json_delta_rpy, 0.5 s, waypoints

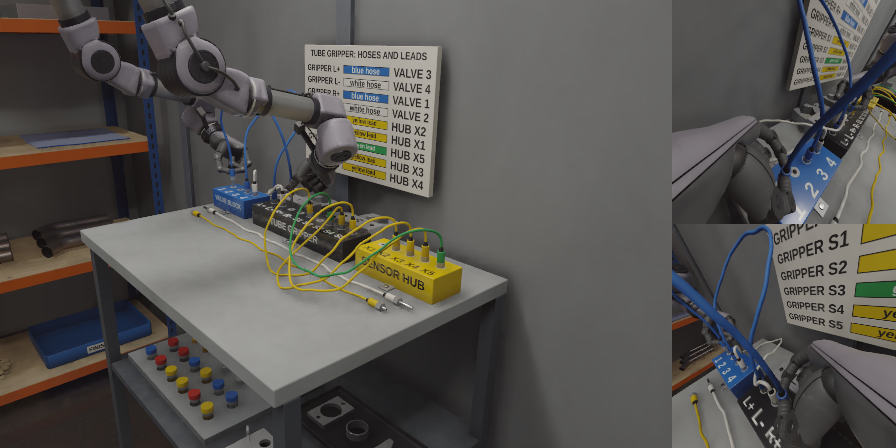R 440 -138 980, -42 58 -70, 86 49 -10, 2, tips 14 33 108, 22 56 110, 5 45 63, -12 43 55, -28 40 51. L 439 125 965, -41 -56 -72, -86 49 11, 2, tips 15 -33 109, 22 -56 110, 5 -45 62, -12 -43 56, -28 -40 51. Base. Camera -278 -1142 1309, 62 72 -32, 76 -65 1

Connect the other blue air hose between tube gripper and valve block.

{"right": {"position": {"x": -0.9, "y": 1.1, "z": -10.2}, "rotation": {"roll": -1.9, "pitch": 1.6, "yaw": 0.0}, "grip": 0.00, "thumb": {"thumb_x": 1.7, "thumb_y": 6.8, "thumb_z": -2.9}, "index": {"index_x": 0.0, "index_y": -7.8, "index_z": -4.6}, "middle": {"middle_x": 0.0, "middle_y": -0.3, "middle_z": 0.5}, "ring": {"ring_x": 0.2, "ring_y": 0.1, "ring_z": 0.0}, "little": {"little_x": 0.2, "little_y": 0.1, "little_z": -0.1}}, "left": {"position": {"x": 0.1, "y": 0.1, "z": 0.0}, "grip": 0.00, "thumb": {"thumb_x": 0.3, "thumb_y": -6.0, "thumb_z": -2.0}, "index": {"index_x": 0.0, "index_y": 7.0, "index_z": -4.1}, "middle": {"middle_x": 0.0, "middle_y": 0.0, "middle_z": -0.1}, "ring": {"ring_x": 0.1, "ring_y": 0.3, "ring_z": 0.3}, "little": {"little_x": 0.3, "little_y": 0.4, "little_z": 0.1}}}
